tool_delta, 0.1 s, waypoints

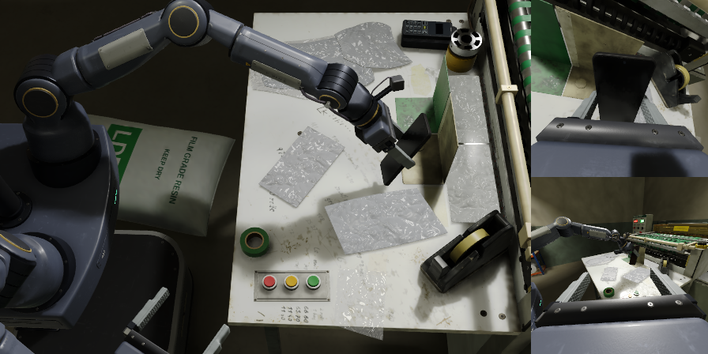R -169 957 327, 54 7 84, 84 -5 -54, 110. L 232 1119 732, 66 73 -19, 2 -27 -96, 74. Camera 1232, -5 86 52, 100 5 0

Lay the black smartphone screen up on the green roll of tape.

R500500500500500500500 L492509490494495491486
